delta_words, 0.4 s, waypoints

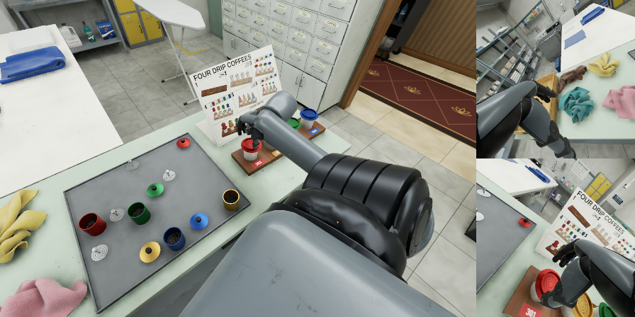R 36 528 530, -2 100 2, -52 -3 85, 65, tips 17 6 124, 27 87 125, 6 88 124, -13 40 65. L -586 296 -209, 1 100 0, 89 0 -46, 96, tips 17 13 122, 29 -106 123, 6 -107 125, -18 -107 121. Base. Head -52 50. Camera 659, 0 77 64, 100 0 0

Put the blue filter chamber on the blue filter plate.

R left 78 up 9 near 81 ccw 27t500500500i500500500m500500500r500500501 L right 0
